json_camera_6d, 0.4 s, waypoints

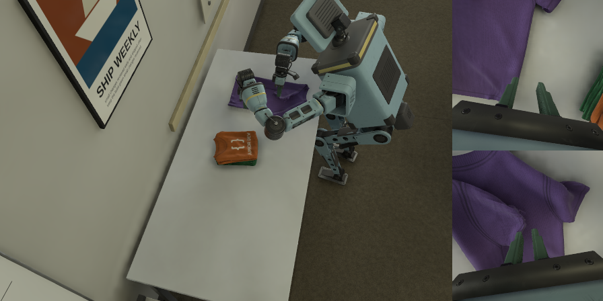R 297 -321 2073, 1 71 70, -27 68 -68, 18. L 111 -258 2030, 6 54 84, -26 82 -50, 36. Base. Camera 1638, -10 -55 -83
{"right": {"position": [0.297, -0.321, 2.073], "rotation": [0.964, 0.181, -0.196, -0.266, 0.681, -0.682], "gripper": 0.018}, "left": {"position": [0.111, -0.258, 2.030], "rotation": [0.963, 0.192, -0.190, -0.264, 0.823, -0.504], "gripper": 0.036}, "base": [0.000, 0.000, 0.000]}

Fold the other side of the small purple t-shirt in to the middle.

{"right": {"position": [0.284, -0.337, 2.071], "rotation": [0.964, 0.184, -0.190, -0.265, 0.692, -0.672], "gripper": 0.018}, "left": {"position": [0.113, -0.252, 2.025], "rotation": [0.963, 0.191, -0.191, -0.263, 0.822, -0.505], "gripper": 0.036}, "base": [0.000, 0.000, 0.000]}
